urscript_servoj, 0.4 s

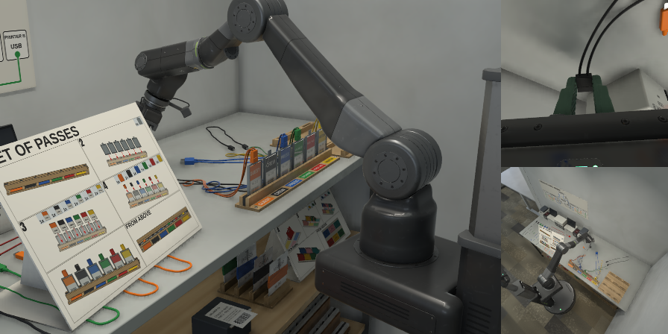R joints -8 60 43 21 57 120, 813 115 983, 31 35 -89, -85 52 -9, 20. Torso joints 493. Base. Camera -510 957 1413, 68 -66 -31, -70 -72 0
servoj([-0.1435, 1.0410, 0.7548, 0.3670, 0.9939, 2.0887])
rq_move(208)
set_torso([0.493])
set_base([0.000, 0.000, 0.0000])

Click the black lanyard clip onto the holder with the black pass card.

servoj([-0.0895, 0.9544, 0.8391, 0.5162, 0.9920, 1.6661])
rq_move(255)
set_base([0.000, 0.000, 0.0001])
